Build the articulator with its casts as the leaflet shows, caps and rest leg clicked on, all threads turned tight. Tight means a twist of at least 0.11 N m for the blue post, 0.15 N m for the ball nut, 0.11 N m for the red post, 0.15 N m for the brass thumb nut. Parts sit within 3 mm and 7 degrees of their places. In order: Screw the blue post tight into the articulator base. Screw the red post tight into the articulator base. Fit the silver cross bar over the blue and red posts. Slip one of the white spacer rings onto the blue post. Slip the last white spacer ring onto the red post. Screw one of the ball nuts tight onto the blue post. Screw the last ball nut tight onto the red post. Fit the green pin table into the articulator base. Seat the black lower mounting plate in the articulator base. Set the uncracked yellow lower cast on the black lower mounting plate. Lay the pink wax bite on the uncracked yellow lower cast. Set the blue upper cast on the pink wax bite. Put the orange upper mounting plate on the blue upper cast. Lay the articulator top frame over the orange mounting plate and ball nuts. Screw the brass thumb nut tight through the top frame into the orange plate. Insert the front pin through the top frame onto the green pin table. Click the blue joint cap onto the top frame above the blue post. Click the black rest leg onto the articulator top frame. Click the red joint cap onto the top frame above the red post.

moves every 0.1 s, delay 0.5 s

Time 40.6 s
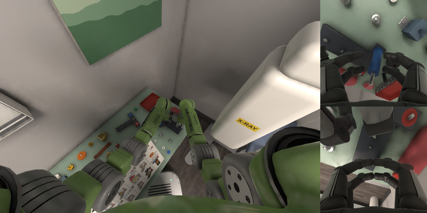C556 R543703347497600500522501598000t518493630i518506629m482507629r482494630e548627270 L506700352499600506400498507040t518528630i518472630m482472630r482528631e472626280 E493556

R501499498500460500500
R501499497500460500500
R502499497500460500500
R502499498500460499500r500503499
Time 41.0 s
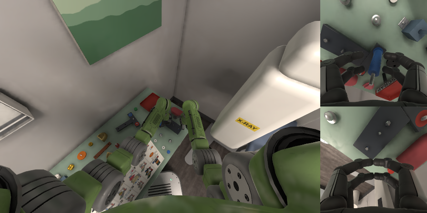C556 R547702346500600501480499598000t518493630i518506629m482507630r482494630e548628269 L506700352499600506400498507040t518528630i518472631m482472630r482528631e472626280 E493556

R501500498500460499500
R501500499500460499500
R501499498500460500500
R498501497500460501500
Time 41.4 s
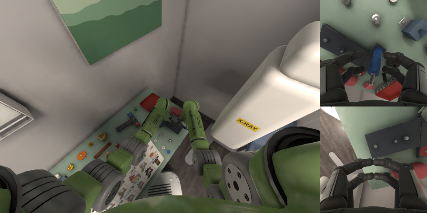C556 R548701346500600501430499571000t518493630i518506629m482507630r482494630e549629268 L506700352499600506400498507040t518528630i518472631m482472630r482528631e472626280 E493556

R495502497499460503500
R492503497499460505500
R491503497499460506500t500502499i500497499
R491502497500460506500
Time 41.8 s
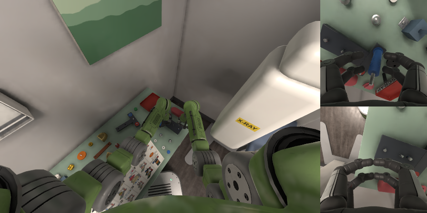C556 R549702345500600501402500521000t518493630i518506629m482507630r482494630e549630268 L506700352499600506400498507040t518528630i518472631m482472630r482528631e472626280 E493556

R491502497500460506500
R491502498501461507500
R490503498502461507500
R490503497503461508500
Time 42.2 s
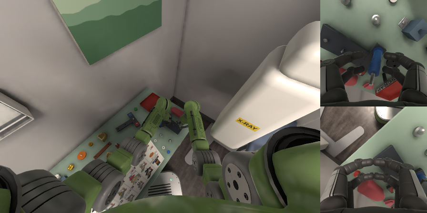C556 R546703344495600498407494464000t518493630i518506629m482507630r482494630e549631269 L506700352499600506400498507040t518528630i518472631m482472630r482528631e472626280 E493556

R491503497504461508500
R492502498504463508500
R492502498504466508500t500501499i500498499
R493502498503474507500
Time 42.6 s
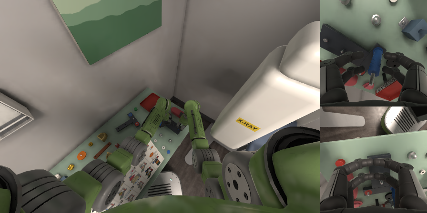C556 R543704344487599494443488419000t518493630i518506630m482507630r482494630e549632271 L506700352499600506400498507040t518528630i518472631m482472630r482528631e472626280 E493556

R496501498503483504500r500502499
R498500498502491502500
hold
hold
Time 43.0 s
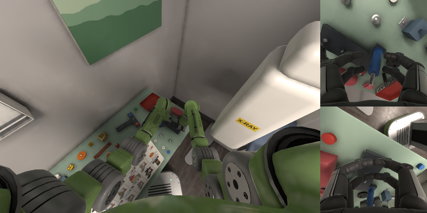C556 R539705343480598490495489401000t518493630i518506630m482507630r482494630e549632273 L506700352499600506400498507040t518528630i518472631m482472630r482528631e472626280 E493556

R499499499
hold
hold
R499505499 L499498499t500502500i500499499m500499500r500501499
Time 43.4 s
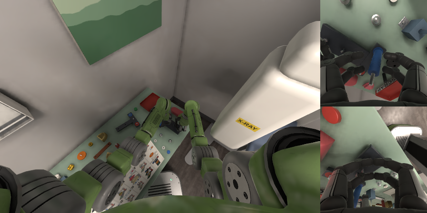C556 R537706343477597488518492402000t518493630i518506630m482507630r482494630e549633273 L506700352499600506400498507040t518528630i518472631m482472630r482528631e472626280 E493556

R499510499 L499497499t500503500i500497499m500497500r500503499
R499512498 L500497501500496500500i500497500r500503500
R499510499 L500498502500491499500
R500508499 L500498504500487499500
R500506499 L499499506499484499500
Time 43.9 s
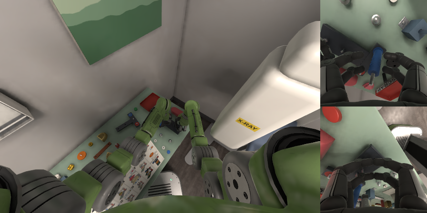C556 R537707343477597489517492402000t518493630i518506630m482507630r482494630e549633274 L506700352499600506400498507040t518528630i518472631m482472630r482528631e472626280 E493556

R499505499 L498498507498481499500
R499506498t500504499i500494497m500494497r500506496 L497498507498479499500
R500507498t500506497i500489494m500489493r500511493 L496498507499478498500
R500508497t500506498i500488494m500489493 L495499507499478498500
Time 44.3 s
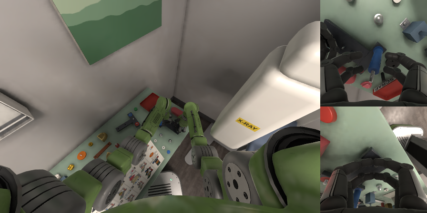C556 R537712343477597488518492402000t518493630i518506630m482507630r482494630e549633274 L506699353499600506400499496045t518531630i518469631m482469630r482531631e473625281 E493556

Rr500511493 L494499507498480499500
Rm500489493 L494499506498482499500
L495499504499485499500
Rt500506498m500488493r500512493 L496500502500489500500
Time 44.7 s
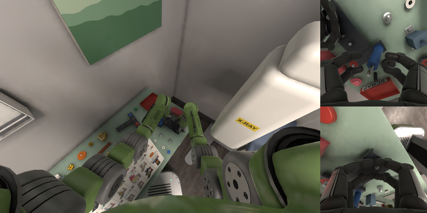C555 R537713344478597490517493402000t518495628i518506629m482506629r482494630e550634275 L506699357499600503406500467045t518531630i518469631m482469630r482531631e474622286 E493556

Rm500489494 L497499500500494500500
L497499498
L497499497
L496500496
